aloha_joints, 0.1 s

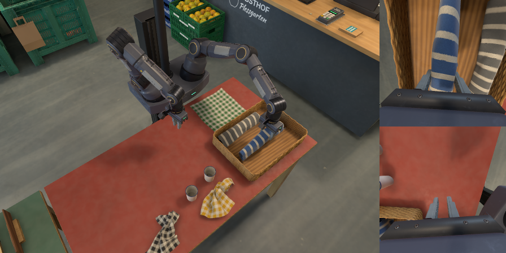R joints -6 15 0 117 -26 53 104, 380 -206 182, 0 0 -100, -99 -16 0, 20. L joints 0 68 15 40 -35 75 -75, 680 164 107, 4 0 -100, -100 1 -4, 52. Torso joints 534. Base. Camera 1037 -621 1216, -47 36 -80, 61 79 -1
[0.000, 1.194, 0.259, 0.702, -0.619, 1.303, -1.309, 0.47, -0.113, 0.269, 0.008, 2.044, -0.449, 0.926, 1.820, 0.18, 0.534, 0.000, 0.000, 0.000]

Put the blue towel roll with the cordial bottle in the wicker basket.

[0.005, 1.230, 0.254, 0.684, -0.620, 1.281, -1.313, 0.39, -0.112, 0.269, 0.008, 2.044, -0.449, 0.925, 1.820, 0.18, 0.534, 0.000, 0.000, 0.000]
